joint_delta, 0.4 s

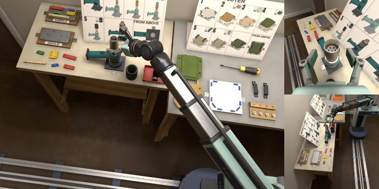R joints 47 100 128 128 20 -47 153, 699 -606 975, 73 -40 -56, -47 -88 3, 80. Torso joints 493. Base. Camera 566 11 1860, -2 -40 -92, -99 -12 7

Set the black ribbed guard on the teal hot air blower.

R499547498498417346136500 B500500500
